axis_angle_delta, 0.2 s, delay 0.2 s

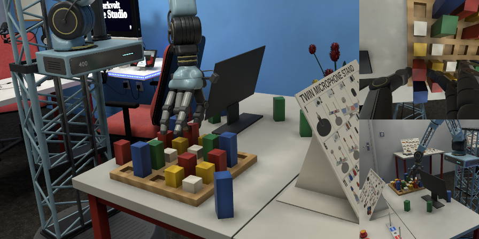R 593 21 897, 10 -11 -99, 7 -99 11, 29, tips 0 -27 175, 30 105 172, 0 25 178, -30 95 177. Camera 1394 -863 1302, -66 68 -31, 73 67 -7

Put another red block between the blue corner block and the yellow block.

position: -0.4 0.4 -0.3; rotation: 0.66 0.75 0.01 0.8; gripper: 1.5; thumb: 0.0 2.1 -0.8; index: 0.0 0.4 -0.2; middle: 0.0 -3.4 -1.5; ring: 0.0 0.0 0.0
